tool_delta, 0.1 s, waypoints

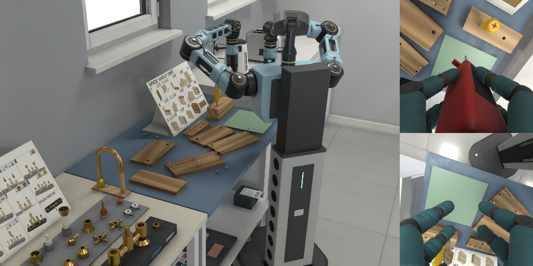R 341 749 2255, 0 100 0, -14 0 -99, 29, tips 19 -23 131, 19 23 131, -19 23 131, -19 -23 131. L 165 755 2342, 4 100 2, 4 -2 100, 15, tips 21 16 129, 19 -15 129, -19 -15 129, -19 19 131. Base. Camera 1869, 0 43 90, 100 0 0

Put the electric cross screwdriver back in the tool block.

R500501500500500500501t500500500i500500500m500500500r500500500 L520559509501498567485t498476488i500537476m500537475r500459474 B500500500
